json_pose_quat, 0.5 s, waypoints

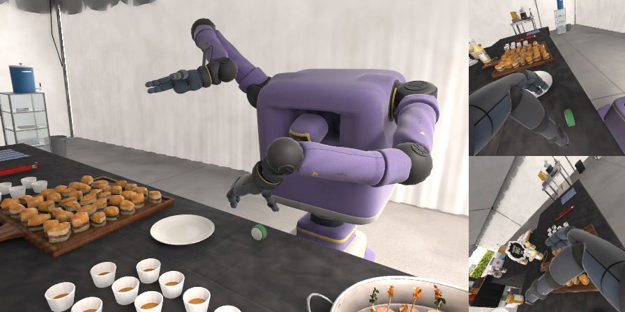R 522 -327 393, 99 3 -12, -1 -95 -32, 83, tips 17 -11 104, 26 92 107, 7 92 107. L 538 11 118, -43 -7 -90, -22 98 3, 83, tips 17 11 104, 26 -92 107, 7 -92 107. Camera 1151 413 429, -77 -58 -25, -61 79 1
{"right": {"position": [0.522, -0.327, 0.393], "rotation": [0.116, -0.738, 0.111, -0.655], "gripper": 0.083, "thumb": [0.017, -0.011, 0.104], "index": [0.026, 0.092, 0.107], "middle": [0.007, 0.092, 0.107]}, "left": {"position": [0.538, 0.011, 0.118], "rotation": [0.225, 0.109, -0.968, 0.012], "gripper": 0.083, "thumb": [0.017, 0.011, 0.104], "index": [0.026, -0.092, 0.107], "middle": [0.007, -0.092, 0.107]}}

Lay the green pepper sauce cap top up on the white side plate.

{"left": {"position": [0.536, 0.002, 0.090], "rotation": [0.161, -0.007, -0.987, -0.004]}}
